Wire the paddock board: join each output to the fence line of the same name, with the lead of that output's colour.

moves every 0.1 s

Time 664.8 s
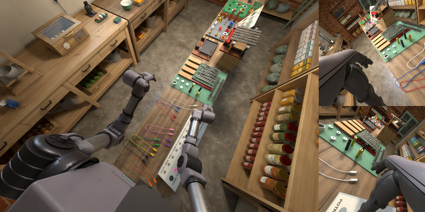C569 R584710316500600500554500584096t515488623i526605624m505606625r484606622l460602603e531639229 L480663350500600500446500416096t515512623i526395624m505394625r484394622l460398603e436650265 E533570

hold
Lm500502500
Lm500519499r501511501l500502501
Lm500544485r504542494l505524507
Lm500555462r505563467l511553495
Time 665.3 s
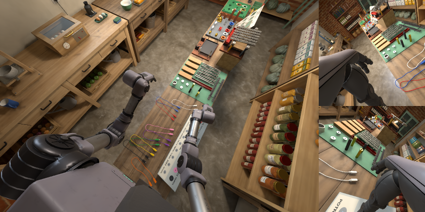C569 R584710316500600500554500584096t515488623i526605624m505606625r484606622l460602603e531639229 L480663350500600500446500416085t515512623i526395624m505428617r487424620l464414609e436650265 E533570

Li500501500m500540456r503550447l512560467
Lr501521458l507537454
Lr500503480l501510466
Li500499500m500501494r500501493l499498485
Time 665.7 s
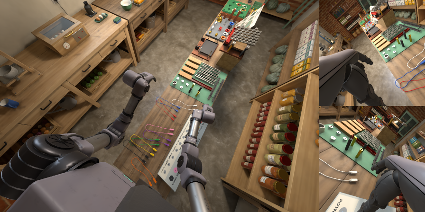C569 R584710316500600500554500584096t515488623i526605624m505606625r484606622l460602603e531639229 L480663350500600500446500416071t515512623i526396624m505457579r489460571l473463564e436650265 E533570

Lm500500495r500500495l500499494
Rm500498500
Rm500481499r501490501l500498501
Rm500456485r504458494l505476507
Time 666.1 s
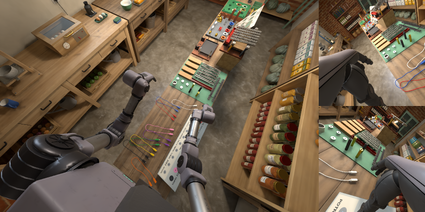C569 R584710316500600500554500584096t515488623i526605624m505593625r485599623l461600604e531639229 L480663350500600500446500416072t515512623i526395625m505457574r489460566l473462560e436650265 E533570

Rm500445462r505437467l511447495
Ri500499500m500460456r503450447l512440467
Rr501479458l507463454
Rr500496480l501490466
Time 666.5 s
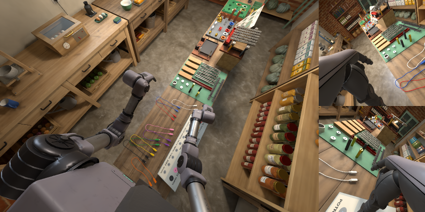C569 R584710316500600500554500584071t515488623i526604625m505544580r489540572l473536570e531639229 L480663350500600500446500416072t515512623i526395625m505457574r489460566l473462560e436650265 E533570

Ri500501500m500499494r500499493l499502485
Ri500499501m500500495r500500495l500501494 Li500501500
R504492499499499503500t500503501i499492501r500501496 L501498502500502500500t500497501i500504501
R510479498498497508500t500507501i499488501 L501495505500504501500t500493501i499507501
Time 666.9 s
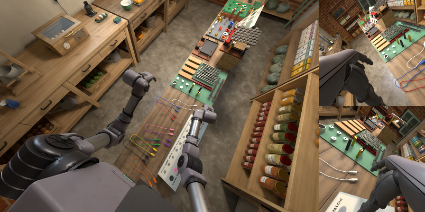C569 R585708315497600499554503584067t515489623i525599626m505544574r489540566l473538560e532639229 L481662351500600500444500417069t515511623i526398625m505457574r489460566l473462560e436650266 E533570

R515465498498497508500t500510501i499488500 L502491509500507502500t500490501i499509501
R515457496499498503500t500511500i499490495 L504489511500509502500t500489500i499510500
R517455493500501498500t500510498i499490491 L502488512500510502500t500490498i499510497
R522456490500502494500t500510493i499490487 L502487512501510502500t500490493i499510493
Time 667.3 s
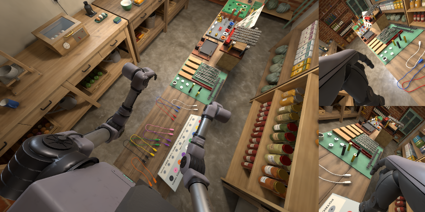C569 R592690313495600498553504585045t515504623i524583619m505544574r489540566l473538560e535639229 L482657355496600500433498425047t515496623i524412624m505457574r489460566l473462560e436647273 E533570

R528456489500502494500t500510489i499491489 L502486512501511502500t500490489i499509489
R531459489499500498500t500510486i499491493 L502486511500510502500t500490486i499509487
R534460488499498500500t500510490i499491497 L501486512500510502500t500490491i499509491
R535461487499497501500t500510495i499494499 L501485512501510502500t500490495i499509495
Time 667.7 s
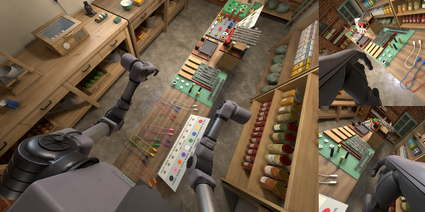C569 R606672308499600498552503585026t515517609i523571610m505544574r489540566l473538560e542639228 L482651361494600502423496436028t515483609i523425610m505457574r489460566l473462560e435643282 E533570

R535462484499495501500t500511499i499495500 L499484511501511502500t500489499i499510499
R535462482499491500500t500505500i499495500 L499484510501510502500t500494500i499505500
R535464480500488500500t500502500 L499483510501510502500t500497500i499505500
R535464478500486500500t500501500 L498482510501510501500
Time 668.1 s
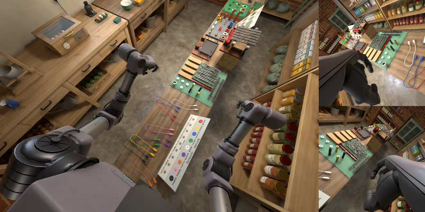C569 R621656300499600497539503592016t515524609i523566610m505544574r489540566l473538560e559635225 L482644365491599505414495449016t515475609i523433610m505457574r489460566l473462560e435639291 E533570

R530465478500485500500 L497482510501510501500
R522466478500483499500t500503500 L497482510501510501500t500499500
R515468478500482497500t500501499i500497499l500500499 L497482509502511501500t500498500
R509470479500483496500t501507498i500492497m500500497r500500497l500500497 L496481509502510501500t500501500
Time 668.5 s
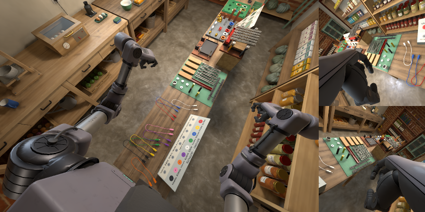C569 R630641290503600497515503599012t516527608i522564609m505544574r489540566l473538559e575630218 L480636369491599509407494463013t516474609i523434609m505457574r489460566l473462560e433633298 E533570

R504472480499483496500t500499500i500501500m500500501r500500501l500500499 L495480509502510502500t500497498i499505498m500500499r500500498l500500498
R502474480499483496500t500500501m500500501r500500501l500500501 L495480508502510501500t500499499i500500501m500500501r500500499l500500499
R500474479498483495500 L495481507501510501500t500496499i500503499m500500499
R499475479498483495500 L495482506501509501500t500500501i500497501m500500501r500500501l500500501
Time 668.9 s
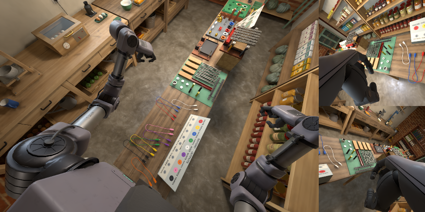C569 R630630281512599497489505599012t516527609i523565609m505544574r489540566l473538560e583626212 L478628373490599512403493477010t516472608i522437609m505457574r489460565l473462559e432627305 E533570

R499477482498485496500 L496483506502508501500i500498500
R499483485498488497500 L497488505501505500500
R498489490499492498500 L498493503500503500500
hold
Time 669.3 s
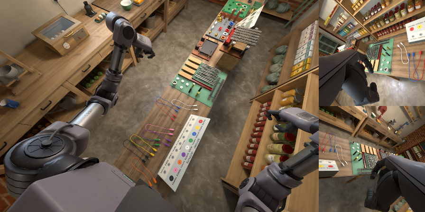C569 R630623276517599497474507596012t516528609i523566609m505544574r489540566l473538560e588623207 L477623375491599514401493484012t515473609i523434609m505457575r489460566l473462560e431623309 E533570

hold
hold
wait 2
B499503497
B497508492
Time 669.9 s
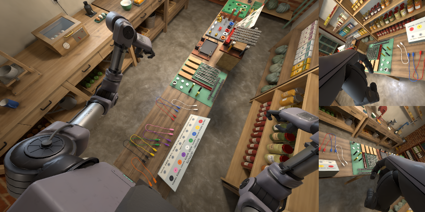C569 R630623276517599497474507596012t516528609i523566609m505544574r489540566l473538560e588622207 L477623375491599514402493484012t516473609i523434609m505457575r489460566l473462560e431622309 E533570

L499500500 B495513485
B493518480
B491523474
B489529469
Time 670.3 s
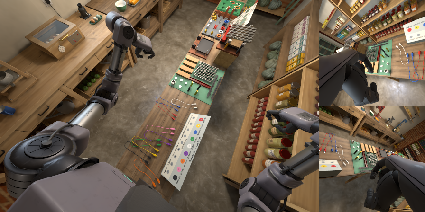C569 R630623276517599497474507596012t516528609i523566609m505544574r489540566l473538560e588622207 L477623375491599514402493484012t516473609i523434609m505457575r489460566l473462560e431622309 E533570

B487534463
B486537459
B485541455
B483547449
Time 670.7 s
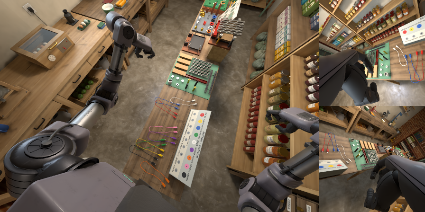C569 R630623276517599497474507596012t516528609i523566609m505544574r489540566l473538560e588622207 L477623375491599514402493484012t516473609i523434609m505457575r489460566l473462560e431622309 E533570

B481550445
B480554440
B480558437
B479561434
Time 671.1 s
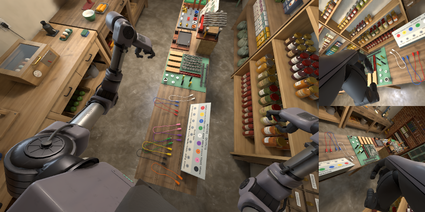C569 R630623276517599497474507596012t516528609i523566609m505544574r489540566l473538560e588622207 L477623375491599514402493484012t516473609i523434609m505457575r489460566l473462560e431622309 E533570

B479563432
B478566428
B477566427
B477568426
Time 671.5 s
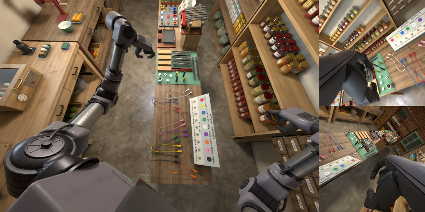C569 R630623276516599498474507596012t516528609i523566609m505544574r489540566l473538560e589622207 L477623375491599514402493484012t516473609i523434609m505457575r489460566l473462560e431622309 E533570

B477569425
B476571423
B476570423
B476570423
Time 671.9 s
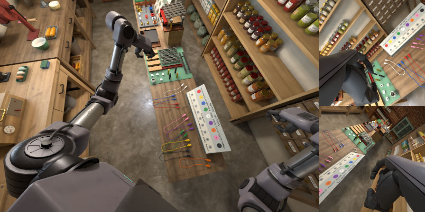C569 R630623276516599497474507596012t516528609i523566609m505544574r489540566l473538560e589622207 L477623375491599514402493484012t516473609i523434609m505457575r489460566l473462560e431622309 E533570

B477571423
B477570424
B477568427
B477567427
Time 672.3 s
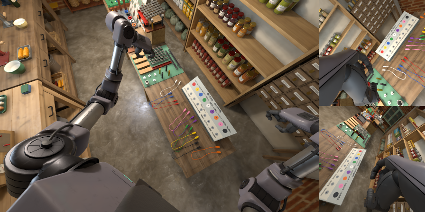C569 R630623276517599498474507596012t516528609i523566609m505544574r489540566l473538560e588622207 L477623375491599514402493484012t516473609i523434609m505457575r489460566l473462560e431622309 E533570

B478564430
B479561433
B479560434
B480556439
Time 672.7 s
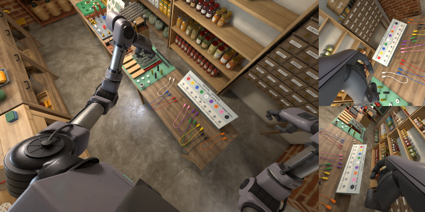C569 R630623276516599497474507596012t516528609i523566609m505544574r489540566l473538560e589622207 L477623375490599514402493484012t516473609i523434609m505457575r489460566l473462560e431622309 E533570

B481554441
B483549446
B484545450
B485541455
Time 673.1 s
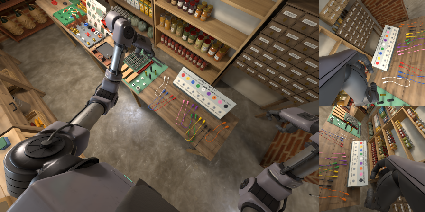C569 R630623276517599497474507596012t516528609i523566609m505544574r489540566l473538560e589622207 L477623375491599514402493484012t516473609i523434609m505457575r489460566l473462560e431622309 E533570

B486537460
B487532465
B489527469
B492522476
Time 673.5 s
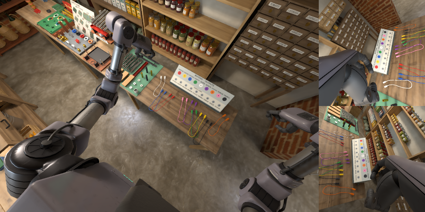C569 R630623276516599497474507596012t516528609i523566609m505544574r489540566l473538560e589622207 L477623375491599514402493484012t516473609i523434609m505457575r489460566l473462560e431622309 E533570

B494517481
B495512487
B497507492
hold
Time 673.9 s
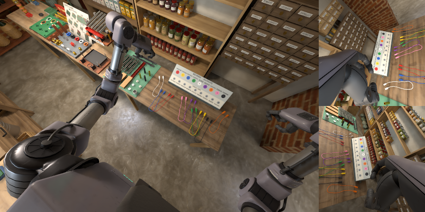C569 R630623276517599497474507596012t516528609i523566609m505544574r489540566l473538560e589622207 L477623375491599514402493484012t516473609i523434609m505457575r489460566l473462560e431622309 E533570

hold
hold
hold
E499500
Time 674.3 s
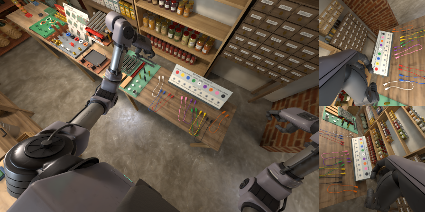C569 R630623276517599497474507596012t516528609i523566609m505544574r489540566l473538560e588622207 L477623375491599514402493484012t516473609i523434609m505457575r489460566l473462560e431622309 E533570

E486497
E458491
E426485
E402480
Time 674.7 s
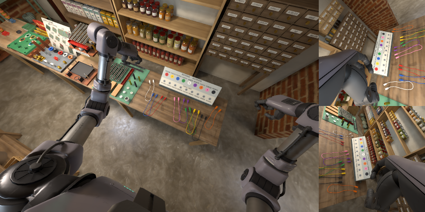C567 R620624300517599500456507590012t516528609i523566609m505544574r489540566l473538560e593623225 L451624368488599512406493466012t516473609i523434609m505457575r489460566l473462560e419623294 E521567

E396479
E411482
E442488
hold
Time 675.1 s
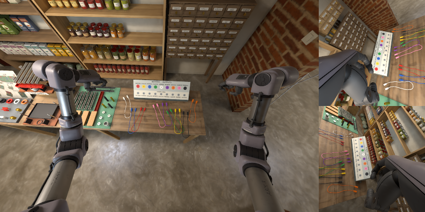C563 R591625337516599506428507569012t516528609i523566609m505544574r489540566l473538560e591624257 L409625342485599507424493435012t516473609i523434609m505457575r489460566l473462560e404624262 E501563

hold
hold
hold
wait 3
R500502500 L500502500
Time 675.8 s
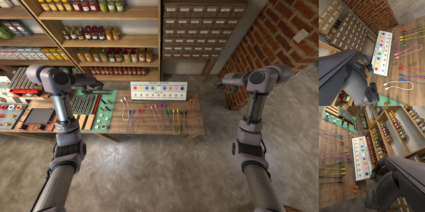C563 R589625339515599507426507567012t516528609i523566609m505544574r489540566l473538560e591624259 L406625340485599507426493434012t516473609i523434609m505457575r489460566l473462560e403624260 E500563

R500506500e500506500 L500506500e500506500
R500511500e500511500 L500511500e500511501
R500515500e500515501 L500515500e500515501
R500517500e500518500 L500517500e500518500
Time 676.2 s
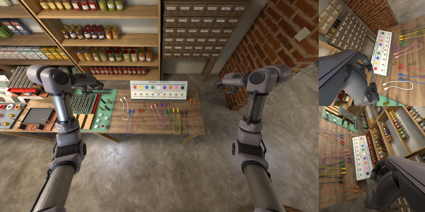C563 R589625339515599507426507567012t516528609i523566609m505544574r489540566l473538560e591624259 L406625340485599507426493434012t516473609i523434609m505457575r489460566l473462560e403624260 E500563

R500521500e500521499 L500521500e500521499
R500525500e500523498 L500525500e500523498
R500525500e500523498 L500525500e500523498
R500524500e500523499 L500524500e500522499
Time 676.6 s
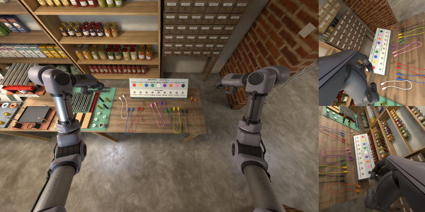C563 R589626339515599507426507567012t516528609i523566609m505544574r489540566l473538560e591625259 L407626340485599507426493434012t516473609i523434609m505457575r489460566l473462560e403625260 E500563

R500522500e500522500 L500522500e500522500
R500520500e500521500 L500520500e500521500
R500520500e500521500 L500520500e500521500
R500521500e500521500 L500521500e500521500
